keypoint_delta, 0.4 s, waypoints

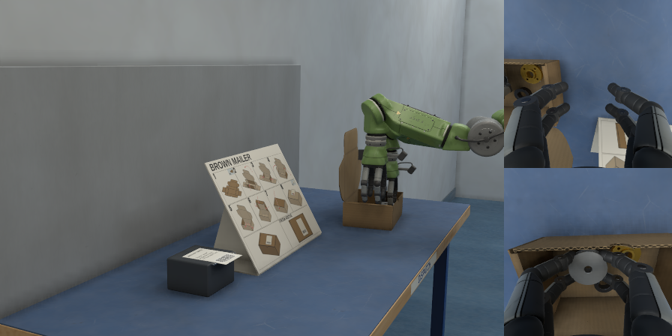R 445 462 2005, 1 100 0, -36 0 -93, 31, tips 18 -24 145, 18 23 145, -18 26 145, -18 -24 145. L 360 386 1796, 0 100 1, -36 0 -93, 58, tips 18 37 147, 18 -38 147, -18 -37 146, -18 37 147. Base. Camera 1350, 0 17 99, 100 0 0

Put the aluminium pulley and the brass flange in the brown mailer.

R502531501492500485503500513t499517494i504479493m504473489r504524491 L501500501500500504497500496t500500500i500500500m500500500r500500500 B500500500
